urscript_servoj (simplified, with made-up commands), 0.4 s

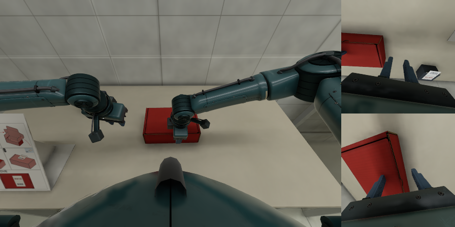R joints 90 18 -114 105 68 -66 3, 432 -31 88, 25 2 -97, -97 -1 -25, 71. L joints 91 55 -100 129 66 -79 69, 414 194 183, 33 1 -94, 13 99 6, 30. Torso joints 442. Base. Head 0 48. Camera 108 0 569, 67 0 -74, 0 -100 0
right: servoj([1.5755, 0.3187, -1.9932, 1.8283, 1.1887, -1.1462, 0.0558])
right: rq_move(91)
left: servoj([1.5946, 0.9592, -1.7436, 2.2480, 1.1499, -1.3732, 1.2104])
left: rq_move(186)
set_torso([0.442])
set_base([0.000, 0.000, 0.0000])
set_head([-0.0003, 0.8383])

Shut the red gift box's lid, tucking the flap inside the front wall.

right: servoj([1.5802, 0.3030, -2.0103, 1.8006, 1.2259, -1.1317, 0.0334])
right: rq_move(92)
left: servoj([1.5964, 0.9593, -1.7422, 2.2477, 1.1528, -1.3745, 1.2094])
set_base([0.000, 0.000, 0.0001])
